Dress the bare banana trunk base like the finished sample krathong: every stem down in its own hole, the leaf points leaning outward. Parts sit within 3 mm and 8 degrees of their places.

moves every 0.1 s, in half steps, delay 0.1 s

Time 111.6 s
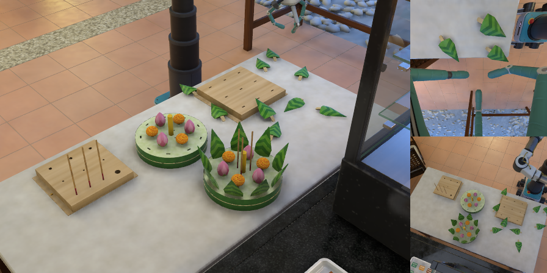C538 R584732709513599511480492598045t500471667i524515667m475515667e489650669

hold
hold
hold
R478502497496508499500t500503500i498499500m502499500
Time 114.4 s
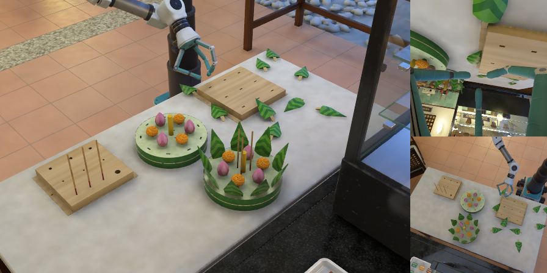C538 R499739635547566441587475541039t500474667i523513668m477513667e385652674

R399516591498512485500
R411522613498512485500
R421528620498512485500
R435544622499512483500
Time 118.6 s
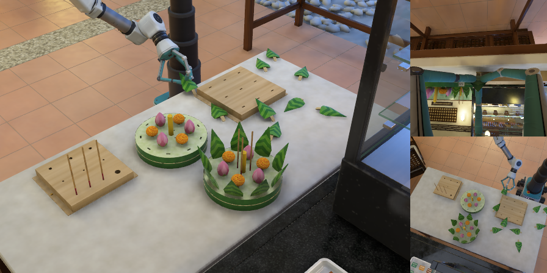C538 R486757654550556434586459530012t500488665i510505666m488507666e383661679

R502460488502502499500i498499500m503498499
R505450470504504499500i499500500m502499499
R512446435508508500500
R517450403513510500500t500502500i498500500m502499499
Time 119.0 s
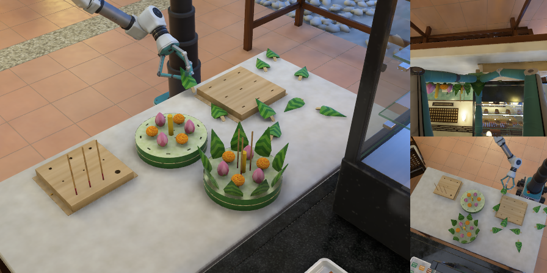C538 R486749649548558434587458527011t500488666i509505666m489507666e381656679

R522452381519516500500i498499499m503498499
R518452378525524501500e512464483
R508448406537542503500t500502499i497499498m504497498
R492446437547556504500
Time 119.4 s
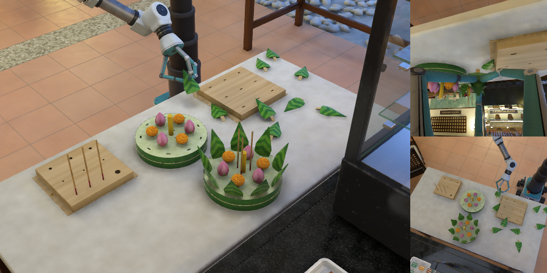C538 R489742628539567437589456508009t500489666i509504666m489507667e382650676

R485452454550566507500t500503499i496499499m505497498
R485460447548568508500t500503499
R493466427543566511500m506497497
R499470408538564512500
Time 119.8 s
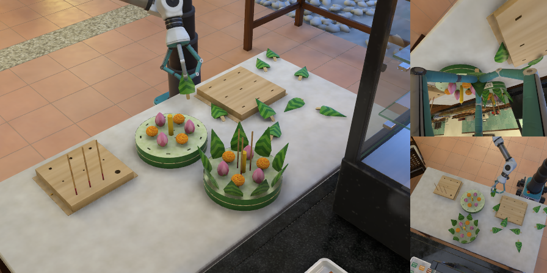C538 R485736618513585448585463461008t500490666i508504666m489507667e389649670

R502474396531560514500i497500499m505497497
R503484401526554512500t500501499i497501499e601510451
R503510428518538510500m504497497
R502530459508522507500
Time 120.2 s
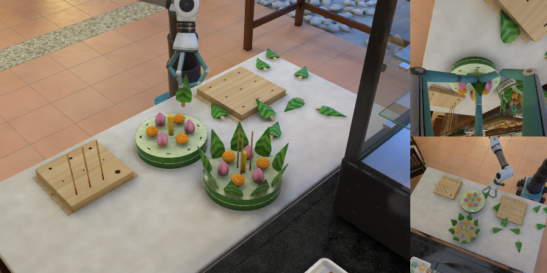C538 R484734602493593463569478431008t500490666i508504666m489507667e405650662

R500532487t500501500
R498516499499504502500i498502500m504497498
hold
hold
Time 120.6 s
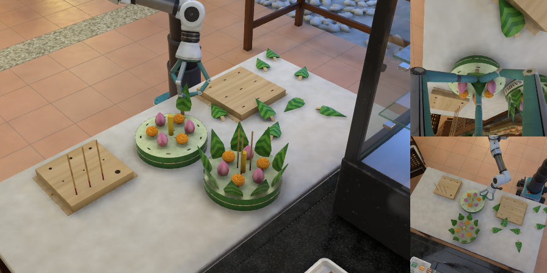C538 R484739600489593465566480428009t500490666i508505666m488507667e409652662

R501498502
R501498502498498499500
R501500502498494499500
R503504503496488499500t500499500i499501500
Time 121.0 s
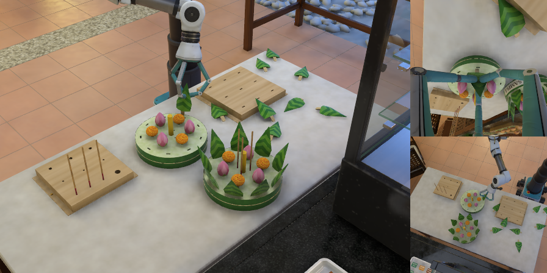C538 R484739600490593464567480429009t500490666i508505666m488507667e409652662

R503506503
R501506502
Rt500501499
Rt500502499m505498497
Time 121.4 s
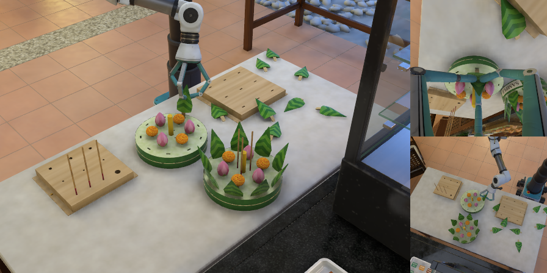C538 R484740599492592463570479432010t500489666i508505667m488506667e408653662

Ri498501499
Rt500501500
Rm505497497
hold
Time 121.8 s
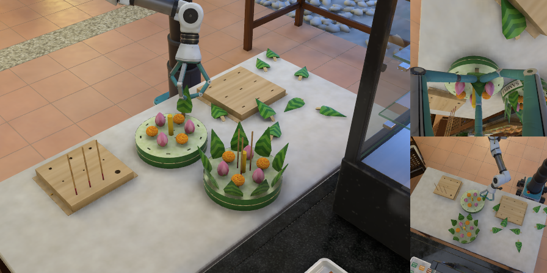C538 R484740599492592463570479432009t500489666i508505666m488507667e408653662

R499498504501500498500
R499498502501500496500
R501502502
R501506502
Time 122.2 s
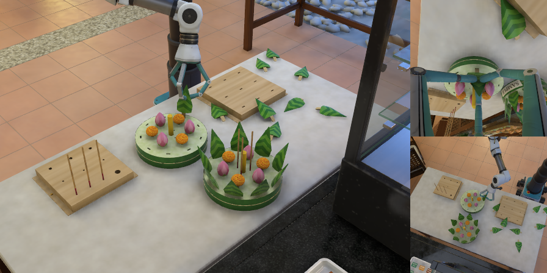C538 R484741599493593463570478432009t500489666i508505666m488506667e407653662

R501510504
R501512504
R501512504
R501510502
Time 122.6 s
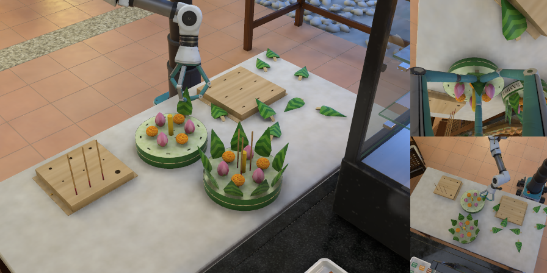C538 R484743600493593463570478432009t500489666i508505666m488506667e408654662

R501510502
R499510502
R499512504
R499510502
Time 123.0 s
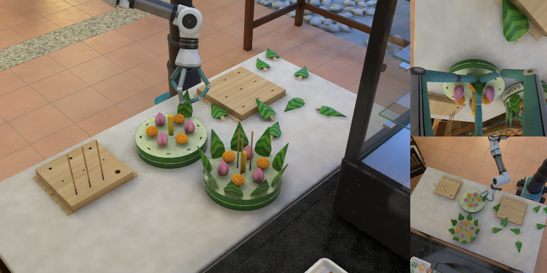C538 R485746599494593463570478432009t500489666i508505666m488506667e408655662

hold
R501502502
hold
hold
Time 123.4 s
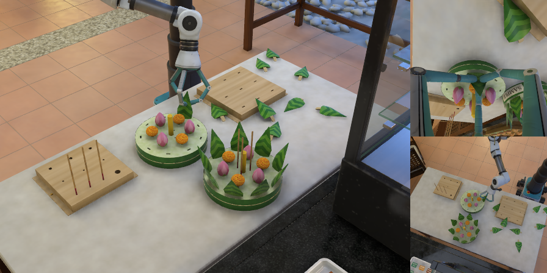C538 R485747599494593463570478432009t500489666i508505666m488506667e408655662

hold
Ri499500500m503499499
Rt500500501i500500501m500500501
Rt500499500i501501500m499500500
R499498502t500498500i502501500m498501500
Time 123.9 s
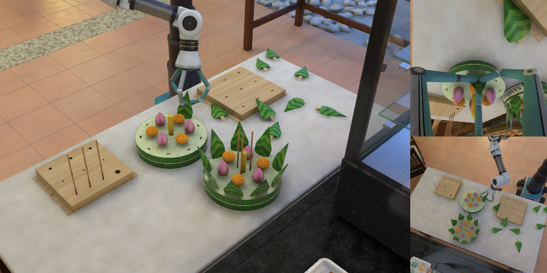C538 R485747600494593463570478432010t500489667i508505667m488507667e408655663

Rt500497500i503502500
Rt500497500i503502500m498501500
Rt500494500i506504500m496502500
Rm497502500
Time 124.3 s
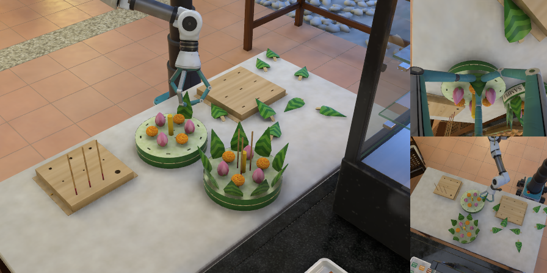C538 R485747599494593463570478432017t500485667i512507667m486508667e408655663

Rt500496501i504502501
hold
hold
hold
R502472513t500501499i499499499m501499499
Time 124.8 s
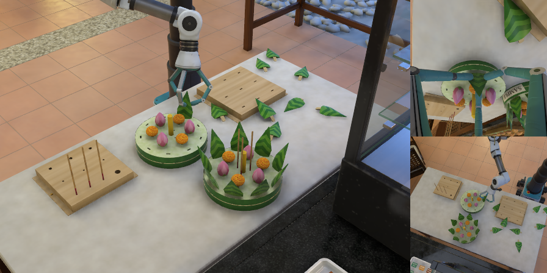C538 R485747599494593463570478432026t500480667i517510668m483510667e408655663

R507446525t500504498i496497498m504498498
R528426544501500498500t500501500i499499500m501500500
R553430560504502499500t500502499i497498499m503499499e516482490
R585456570507502498500t500499501i501501501m499501501
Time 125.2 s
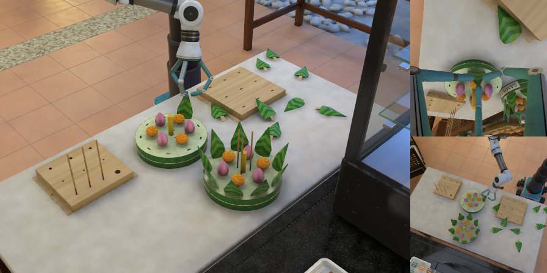C538 R488737605494593464569477432021t500483666i514508667m485509666e408653662

R609486573511502499500m499500501
R621510575513502498500
R626520572513502498500
R626524572514502496500e603530490
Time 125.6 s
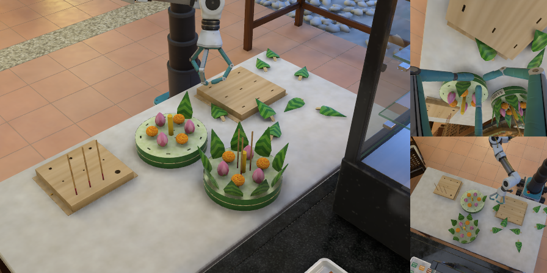C538 R508737618495595470568482429022t500482667i515509667m485509667e423657659

R625526571514502496500e606528495
R625526571514502496500e607526499
R625526571514502496500e609528506
R625524571514504496500e612526511
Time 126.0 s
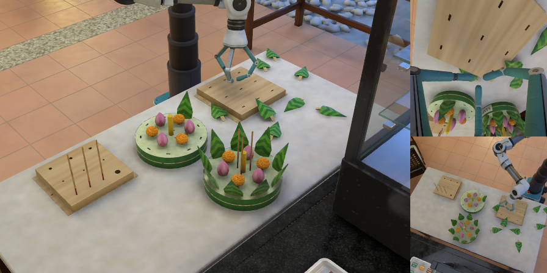C538 R530742631496598479567487427022t500482667i515509667m485509667e442661659

R625524570514504496500
R623524569514502496500
R625526570514502496500
R625526571512502495500
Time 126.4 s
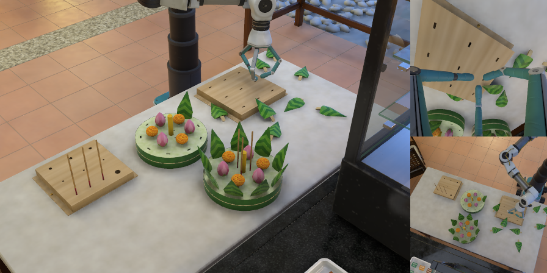C538 R552747644498599488565492425022t500482667i515509667m485509667e463666663

R625526571511502497500e618514546
R625526571511502497500e617510555
R623528571511502497500e621506562
R616534571509502497500e616510573
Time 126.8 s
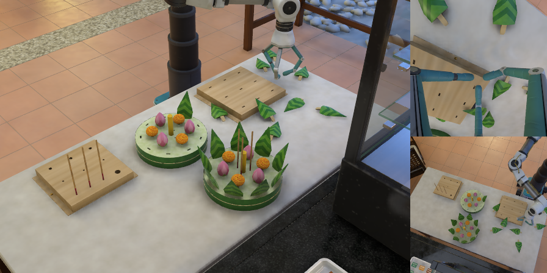C538 R574753656499600495564497423022t500482667i515509667m485509667e484668672

R606540570509502497500e608510579
R577544561
R548546548
R520532529
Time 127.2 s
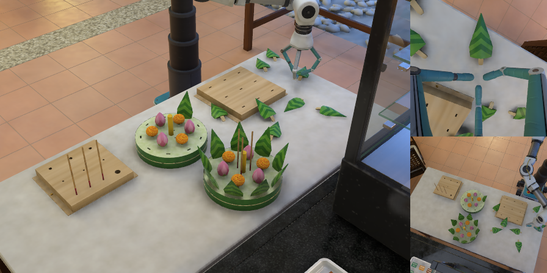C538 R589760667499600500563500423022t500482667i515509667m485509667e500670685

hold
R501502504
hold
hold
